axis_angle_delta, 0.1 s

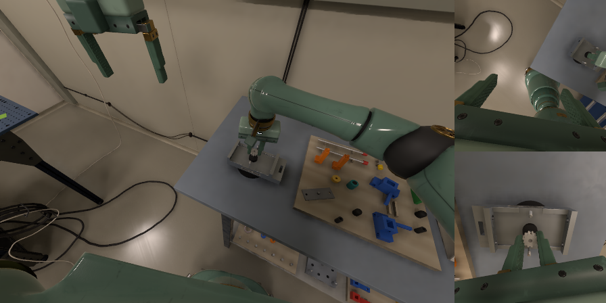R 512 -9 90, 0 0 -100, 0 100 0, 23. L 444 259 358, 0 0 -100, 0 -100 0, 110. Base. Camera 162 15 514, 61 12 -78, 19 -98 0

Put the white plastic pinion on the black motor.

right position: 0.0 -0.1 -0.5; gripper: 0.0
left position: 0.0 0.0 0.0
base: 0.0 0.0 0.0
